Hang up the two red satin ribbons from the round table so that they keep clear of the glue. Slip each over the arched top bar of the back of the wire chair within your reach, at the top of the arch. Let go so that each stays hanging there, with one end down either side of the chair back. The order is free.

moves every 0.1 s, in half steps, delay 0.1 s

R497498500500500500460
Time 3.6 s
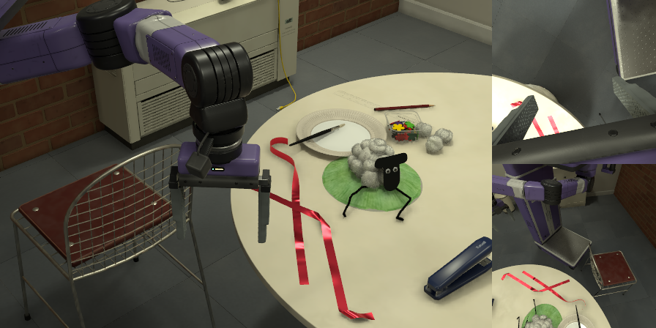C535 R489670449500600500400500507110e443618519

R502502513500496500460
R506508532500492500460
R512518559500484500460
R518526585500476500470
R525534607500470500500
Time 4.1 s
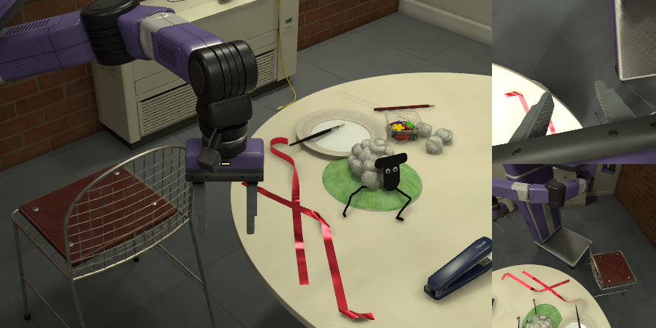C535 R492674461500600500400500495050e443620530

R528538620500468500500
R528540623500466500500
R529540624500466500500
R529542624500466500500
R528540626501466498500
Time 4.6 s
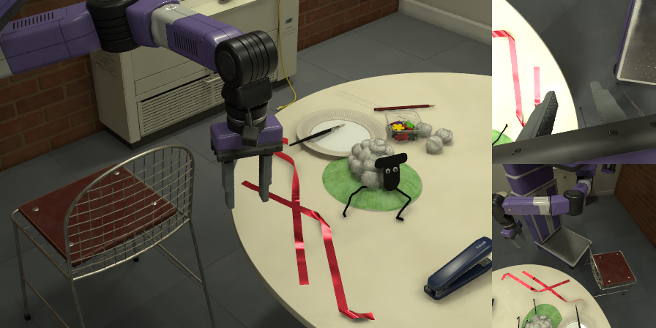C535 R500686495500600500407500464050e439625554

R528540626501466498500
R529540624500466500500
R531540626500468500500
R529540624500468500500
R528542623501468498500
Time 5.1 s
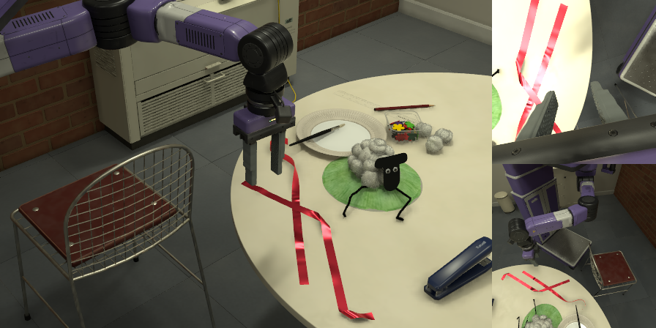C535 R509698530500600499423499437050e433632569

R528546623501468498500
R525564607501472498500
R520588587501482498500
R514594560501490498500
R510584538
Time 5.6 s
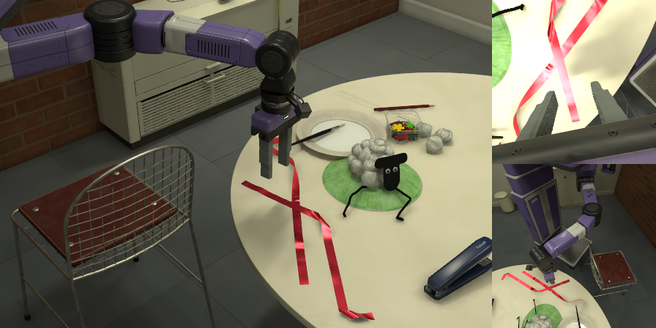C535 R515718556500600499438499421050e431643573

R504566517501498498500
R500550506
R500530500
hold
hold
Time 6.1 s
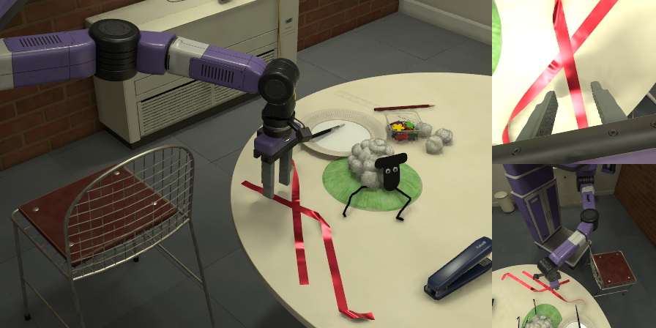C535 R515731559500600500439500421050e432650571

hold
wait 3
R498494499
hold
R498494499
hold
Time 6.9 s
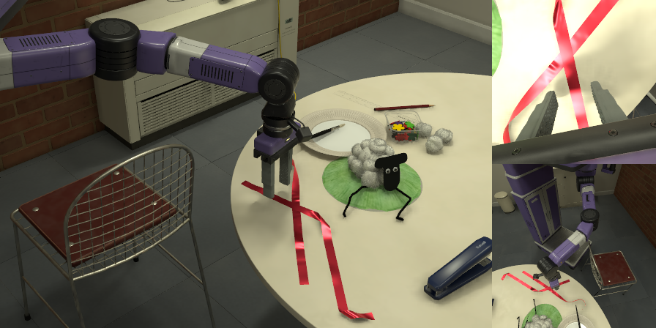C535 R516730559500600500439500421050e432650571

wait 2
R498502499
R498506499
R497508500500502500500
R497506500
R497508500
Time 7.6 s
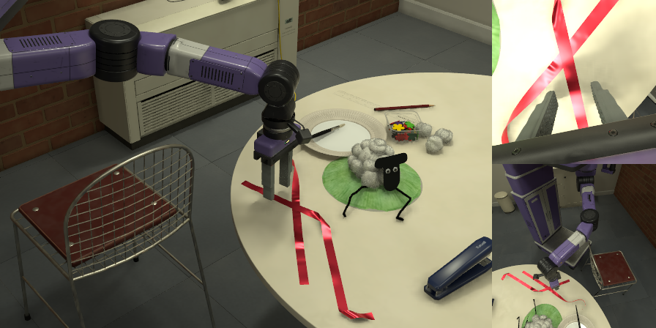C535 R515732559500600500438500422050e432651571

R498508499
R498508499
R500508500
R499508502
R498508499
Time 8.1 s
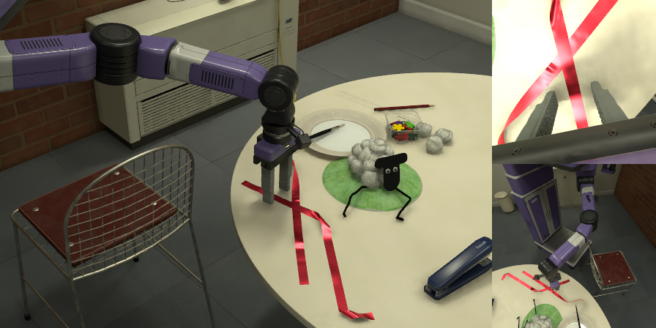C535 R516735559500600500438500421050e432653570

R498508499
R498508499
R498496499
hold
hold
hold
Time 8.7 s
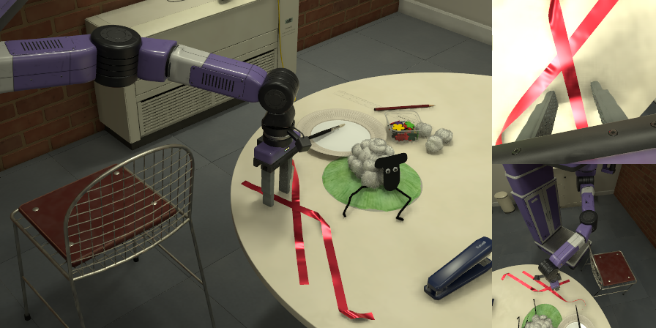C535 R515736559500600500438500421050e432653570

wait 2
R500498500500500500460
R500498500500500500460
R498498499500500500460
R497498500500500500467
hold
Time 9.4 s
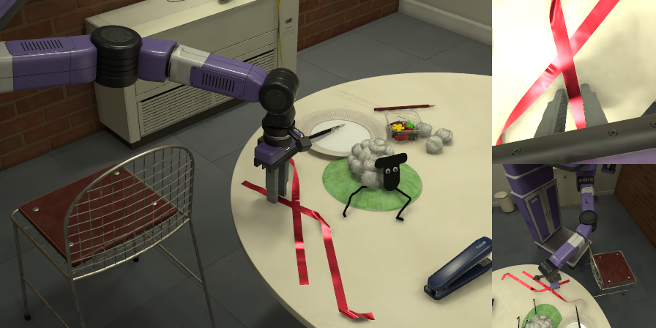C535 R516736559500600500438500421010e432653570

hold
R498498499
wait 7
R498494499500500500509
R498488499
R498476499
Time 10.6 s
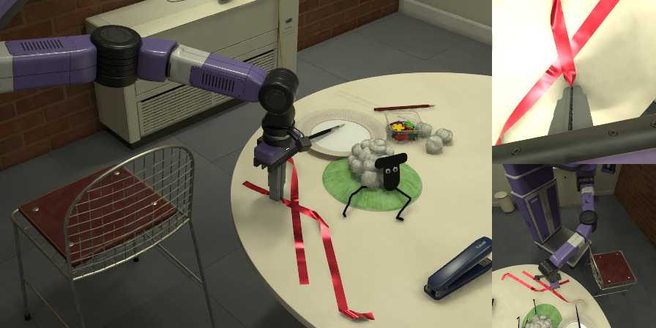C535 R516735559500600500438500421002e432653570

R497466500
R497452500
R497440500
R496428499500502500500
R493418499
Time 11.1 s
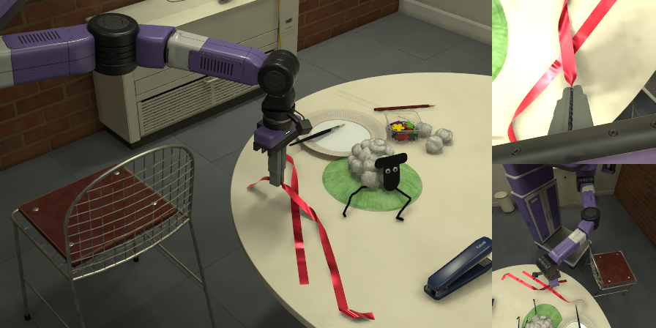C535 R515722559500600500438500422002e431645573

R494402500
R493390499500502500500
R490380499
R489372498499504502500
R483368498
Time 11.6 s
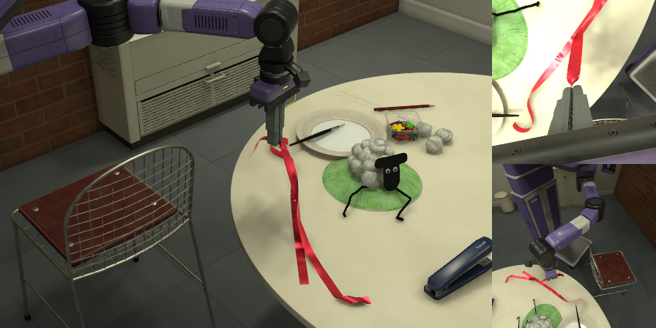C535 R513692559500600500436500423002e429629574

R477370499502504501500
R466378499502504501500
R455388500500506500500
R442402502499506502500
R431416503499506502500
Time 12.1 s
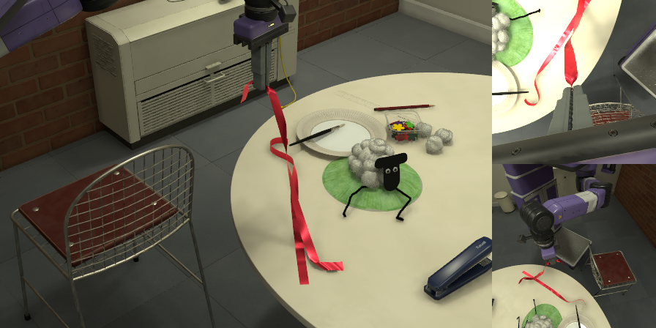C535 R503661559500600500432500426002e422612578

R422434506499506502500
R416450508499506502500
R409470513
R403486519500504503500
R399506524500506503500
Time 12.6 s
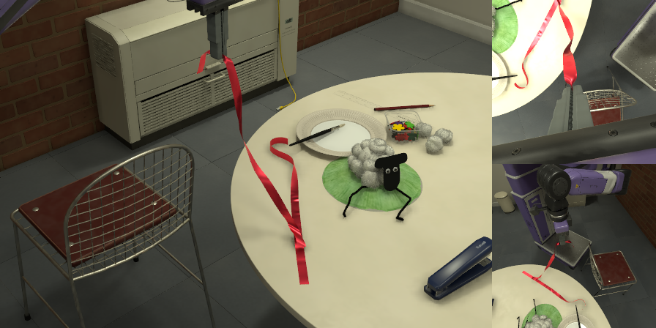C535 R480649562501600501429501430002e403604592

R398524528499506502500e414520565
R402538533e413532562
R406548537499502502500
R413554541499502502500
R421558545499502502500
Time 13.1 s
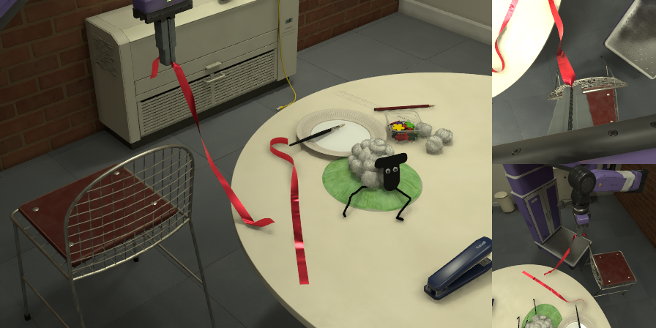C535 R454660572501600501426501432002e379611607

R429560544499502502500
R436560545
R445556542
R452550540
R458542535
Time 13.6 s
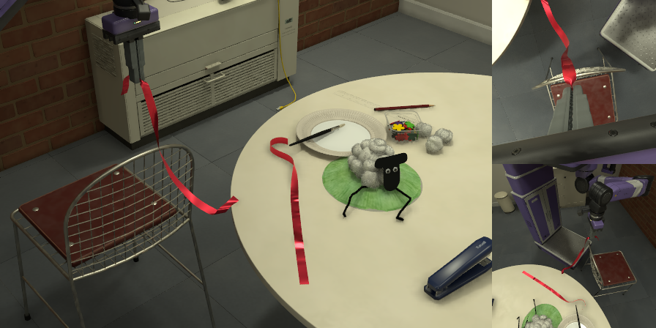C535 R438676584500600500426500433002e360622615

R464536529
R470530525
R476524519500502500500
R481518515
R487514512
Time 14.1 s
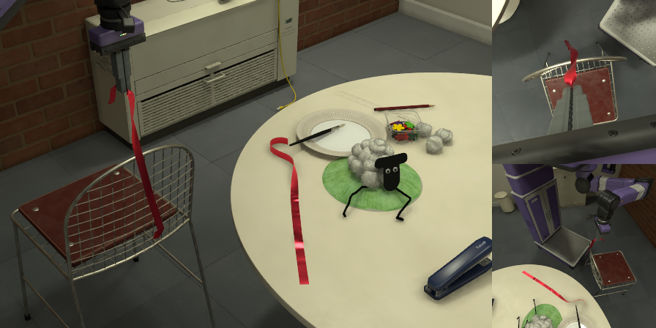C535 R430684590500600500425500434002e350628616

R492508506
R495504503
hold
hold
hold
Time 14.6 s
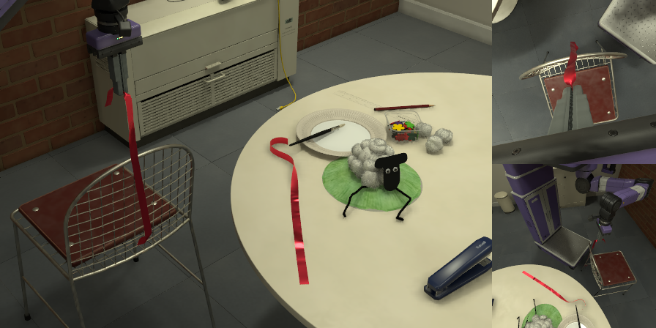C535 R429686591500600500425500434002e348629616

hold
hold
hold
hold
hold
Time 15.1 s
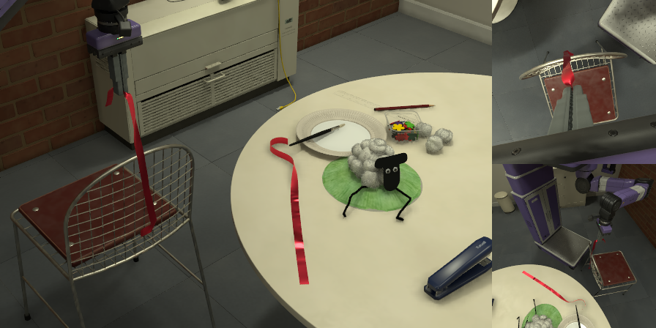C535 R429686591500600500425500434002e348629616

hold
hold
hold
hold
hold
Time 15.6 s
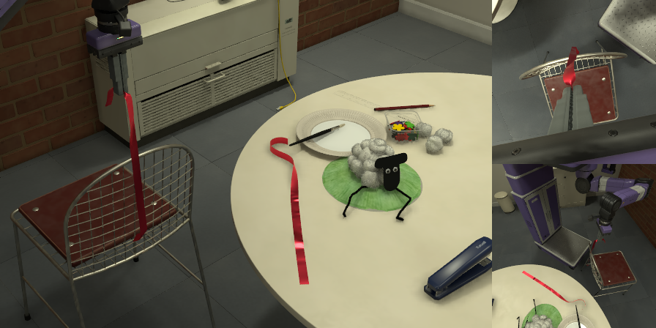C535 R429686591500600500425500434002e348629616

hold
hold
hold
hold
hold
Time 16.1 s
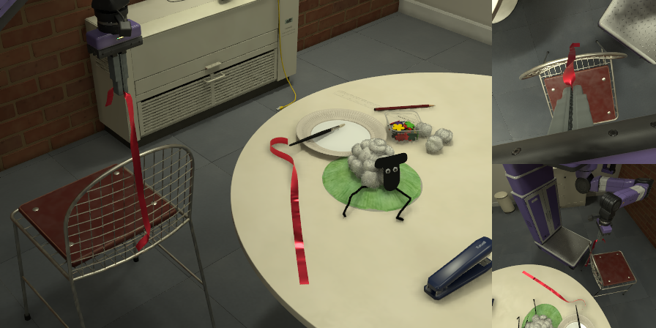C535 R429686591500600500425500434002e348629616

hold
hold
hold
hold
hold
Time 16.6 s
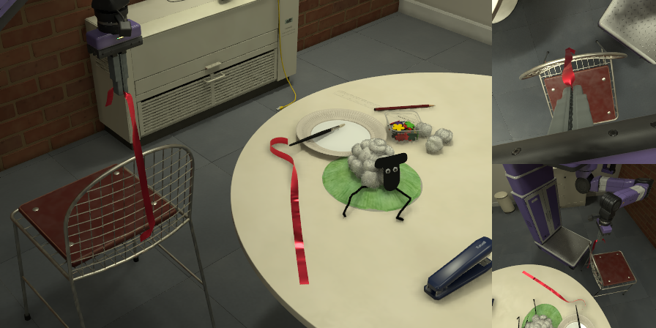C535 R429686591500600500425500434002e348629616

hold
hold
hold
hold
hold
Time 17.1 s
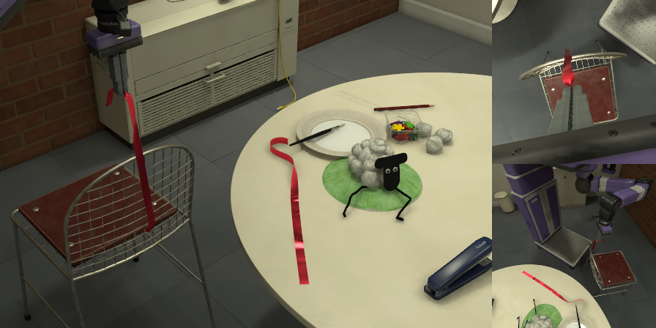C535 R429686591500600500425500434002e348629616

hold
hold
hold
hold
hold
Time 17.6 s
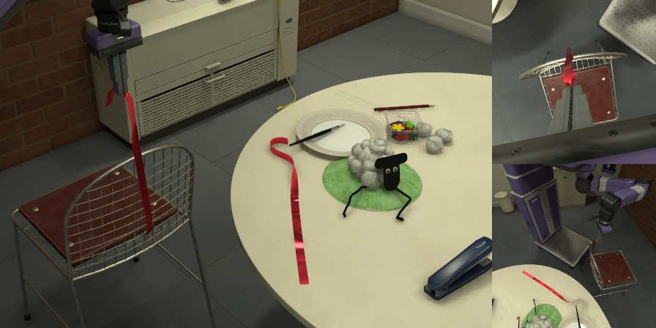C535 R429686591500600500425500434002e348629616

hold
hold
hold
hold
hold
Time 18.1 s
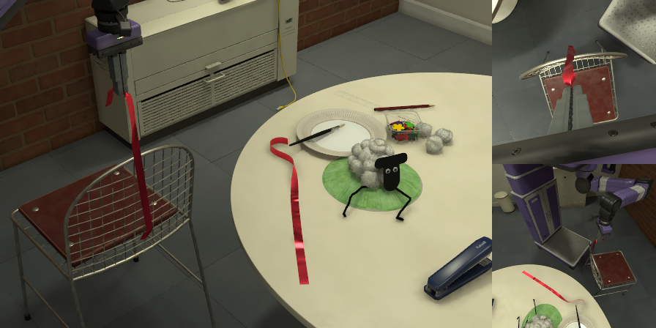C535 R429686591500600500425500434002e348629616

hold
hold
hold
hold
hold
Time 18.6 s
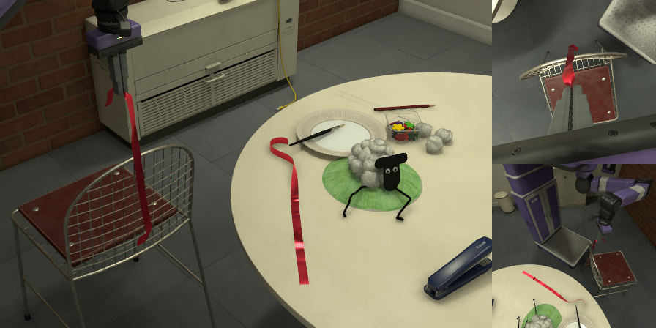C535 R429686591500600500425500434002e348629616

hold
hold
hold
hold
hold
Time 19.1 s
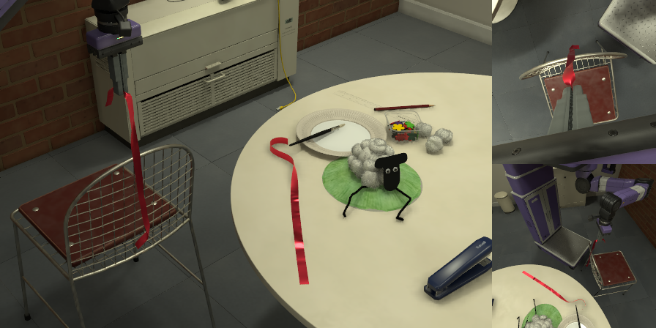C535 R429686591500600500425500434002e348629616

hold
hold
hold
hold
hold
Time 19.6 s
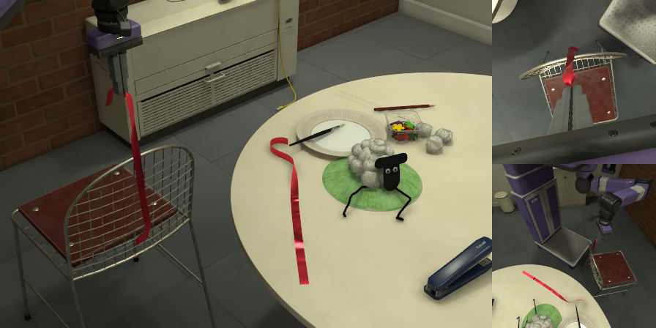C535 R429686591500600500425500434002e348629616

hold
hold
hold
R494502510
R486506525
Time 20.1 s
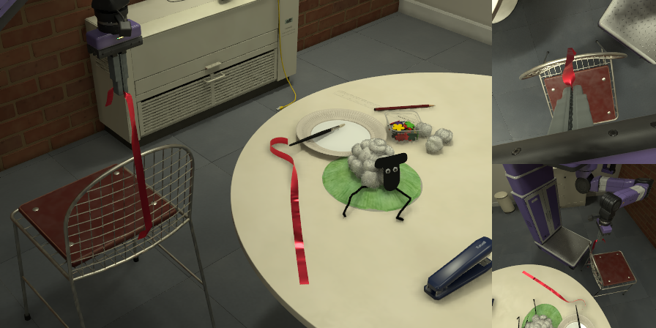C535 R428686592500600500425500434002e347629616

R476512540
R469518550
R461526556
R456534560502502501500
R454544555
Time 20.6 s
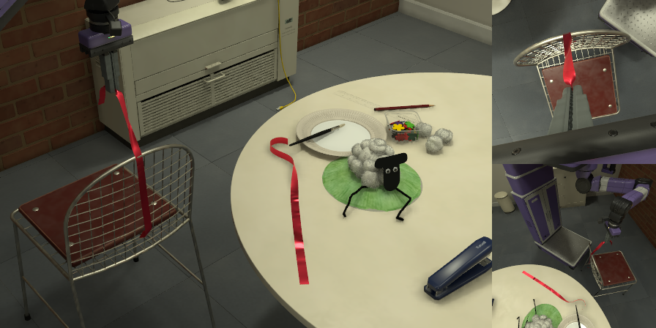C535 R419693606500600500425500434002e335635616

R458552551e453540493
R463560545
R467566538
R472572529
R479576524
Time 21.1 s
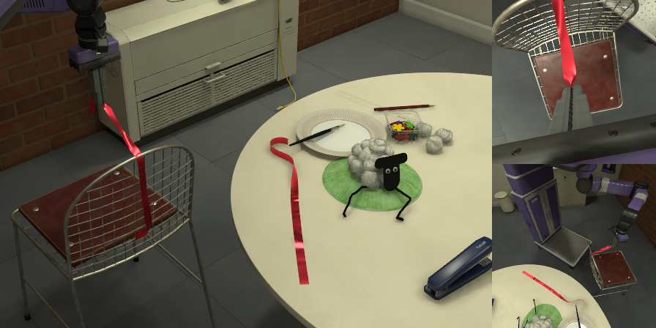C535 R409711618500600500425500434002e325646613

R485580517
R493582508
R501582498e497554492
R507580492
R512572486
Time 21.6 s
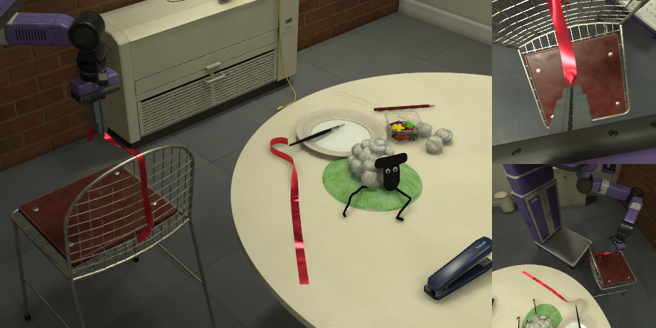C535 R408734619500600500425500434002e324659611

R514562481
R518554476
R518548476
R517538480
R513526485
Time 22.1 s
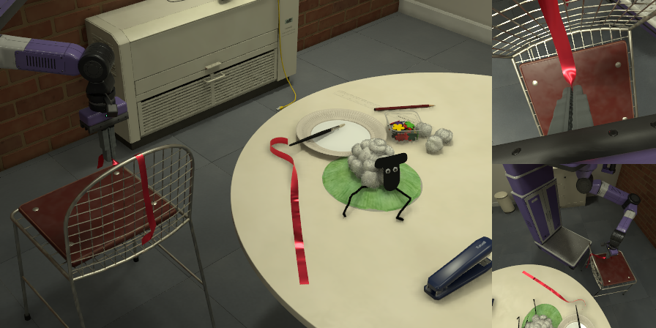C535 R412749614500600500425500434002e329668611

R507512492
hold
hold
hold
hold
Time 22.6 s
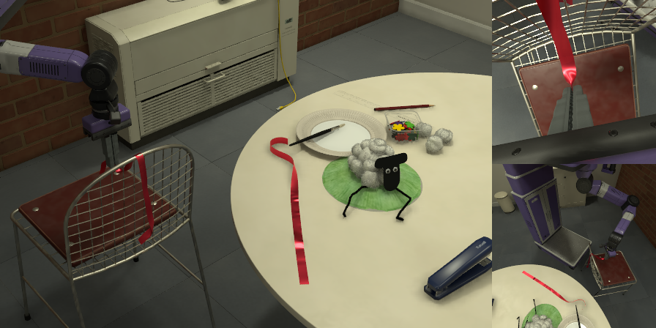C535 R413751613500600500425500434002e329669610

hold
hold
hold
hold
hold
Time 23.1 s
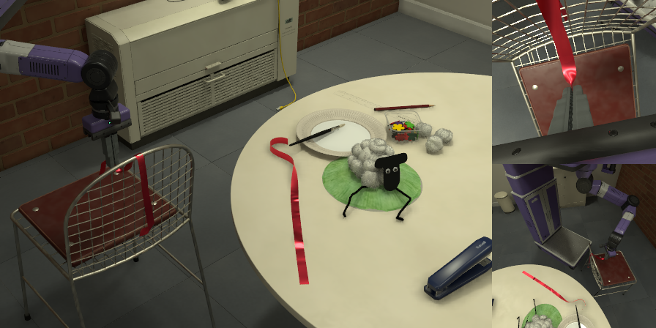C535 R413751613500600500425500434002e329669610

hold
hold
hold
hold
hold
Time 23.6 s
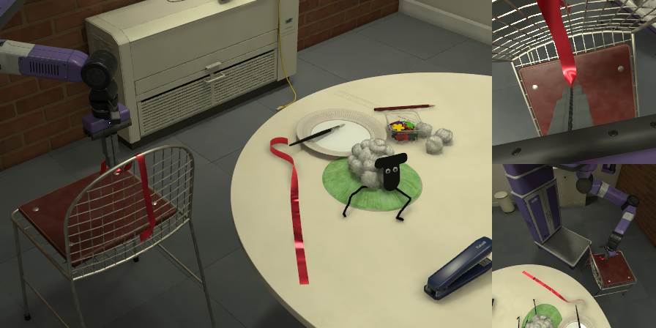C535 R413751613500600500425500434002e329669610

hold
hold
hold
hold
hold
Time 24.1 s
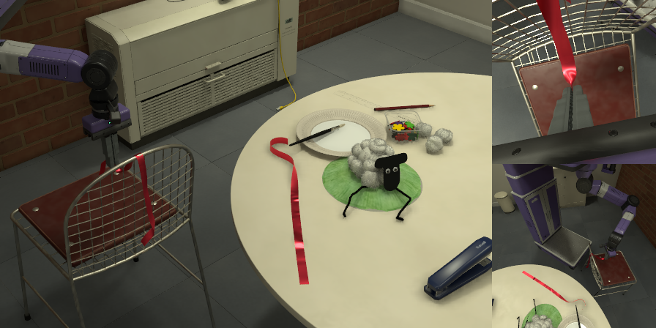C535 R413751613500600500425500434002e329669610

hold
hold
hold
hold
R500498497500500500522
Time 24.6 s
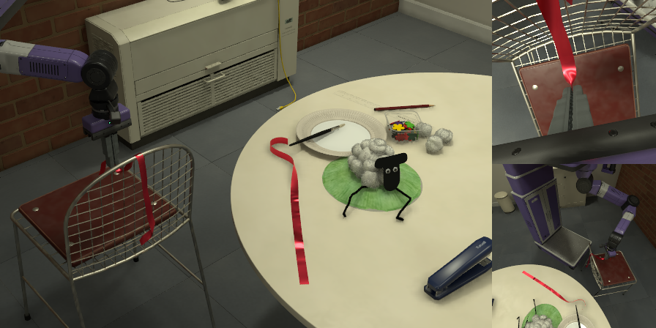C535 R413751613500600500425500434002e329669610

hold
hold
hold
hold
hold
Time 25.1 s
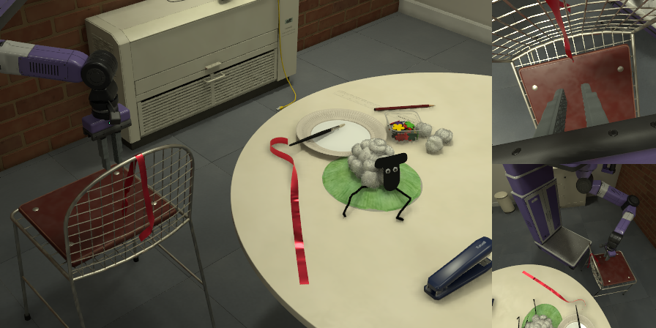C535 R413751613500600500425500434024e329669610

hold
hold
R500476500500500500526
R500452500
R500424500e493468508
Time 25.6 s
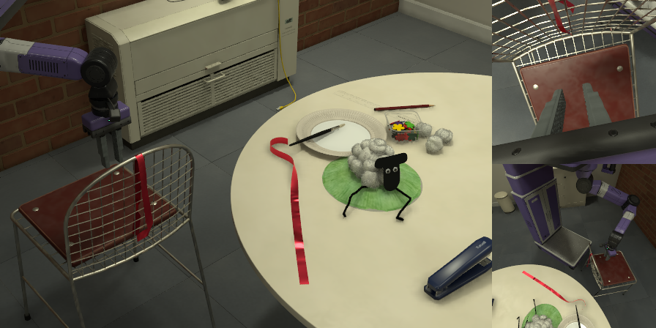C535 R413746613500600500425500434049e329666611

R500402500
R501382498
R504370495
R515370486
R530378475500496500500
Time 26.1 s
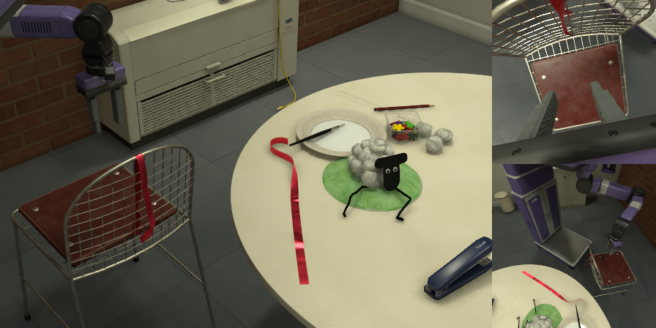C535 R414715612500600501425500434050e330649614

R553406461498472499500
R574436446497448495500
R592466432498438493500e587488510
R601486424498434493500e605498505
R608498422497434495500e612500500
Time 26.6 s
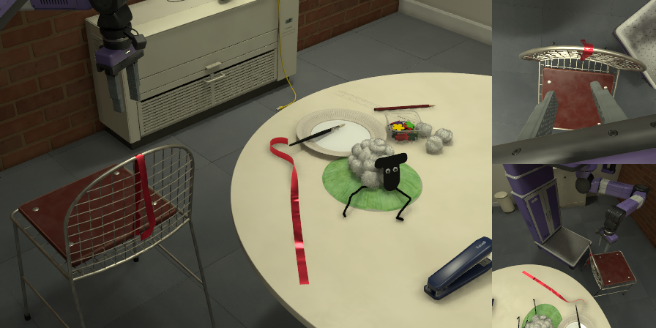C535 R435700597504600500461502408050e350641617

R610500421498436493500e613498493
R608502419498436493500e615500484
R607504421498436493500e615502476
R605506422499436492500e615502466
R605506422502438491500e615502457
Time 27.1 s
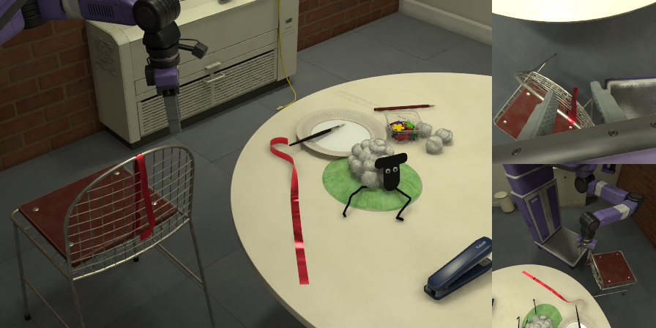C535 R465701576509600503521501402050e383641611

R605506422504438493500
R605508422504440493500
R607510424505440494500
R606510425505440494500
R604510424505440494500
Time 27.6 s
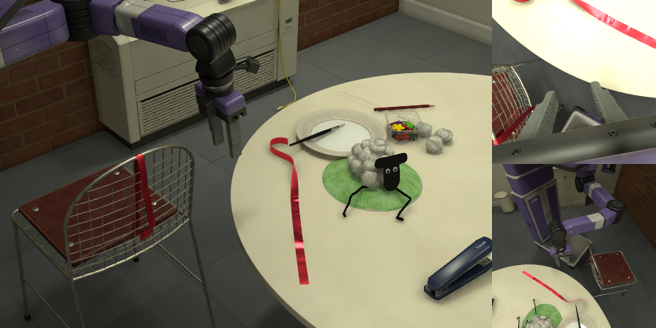C535 R495704555509599512571502429050e416640591

R603510425505440494500
R600516428505440494500
R595524431505442494500
R578554441505456494500
R561582455504474495500
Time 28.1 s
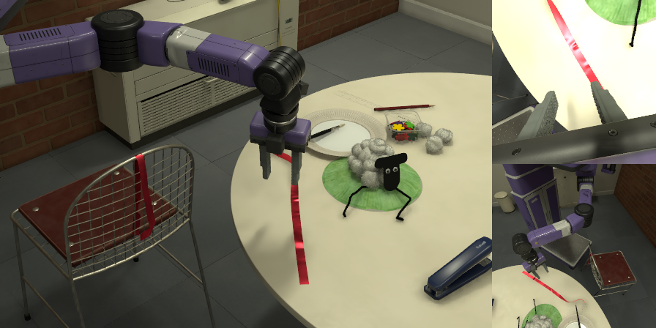C535 R521712536504598519597502474050e440643556

R541588472503486497500
R526576483503492497500
R512560495501496496500
R504544501
R500522503
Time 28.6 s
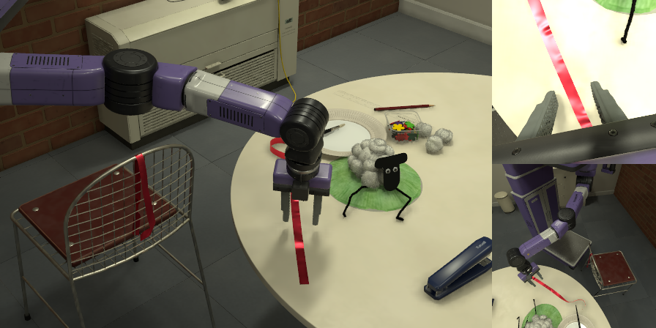C535 R527731531503598520598500482050e443653540

R499506502
hold
hold
R498496499
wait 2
R497496500
hold
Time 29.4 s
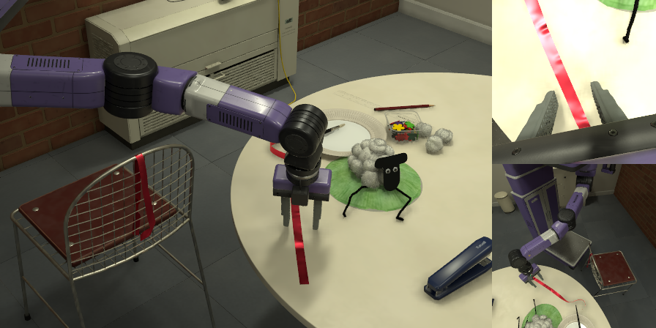C535 R527732531504598521598500482050e443654541

hold
hold
R496498499
R493500499
R492504501
R492504501
